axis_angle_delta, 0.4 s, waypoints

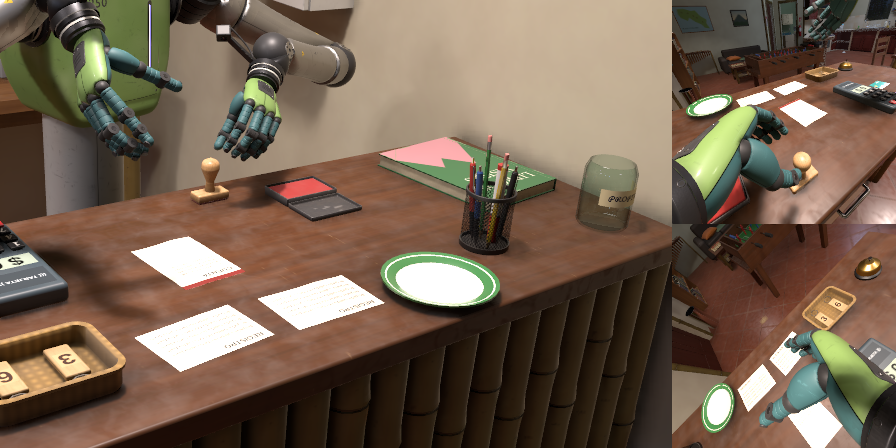R 542 -275 260, 61 59 -54, 43 -81 -40, 96, tips 15 -12 123, 21 106 124, 4 106 125, -13 107 122, -28 104 102. L 360 28 100, -9 -60 -79, -86 45 -24, 55, tips 15 -12 125, 21 -81 125, 4 -82 125, -12 -81 122, -28 -83 109. Camera 1474 -1067 644, -57 72 -40, 76 64 8

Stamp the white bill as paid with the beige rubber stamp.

right position: 0.0 0.0 0.0
left position: -1.6 -1.9 -3.4; rotation: 0.00 0.00 -1.00 16.5; gripper: 5.0; thumb: 0.0 -0.2 0.0; index: 0.0 0.3 0.0; middle: 0.0 0.2 0.0; ring: 0.0 0.2 0.0; little: 0.0 0.1 0.0
